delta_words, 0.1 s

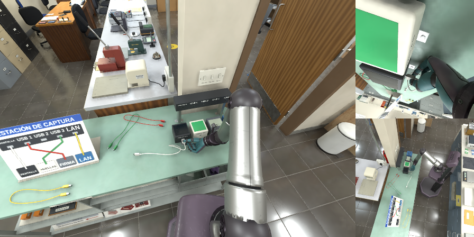R 44 792 461, -99 5 15, 4 100 -7, 0, tips 15 37 124, 16 56 126, 6 44 65, -10 41 57, -21 40 52. Base. Camera 1684, 0 77 64, 100 0 0

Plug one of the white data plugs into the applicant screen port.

R left 1 up 2 away 4 tipaway 0t504532484i507467482m500500498r500500500l500500499
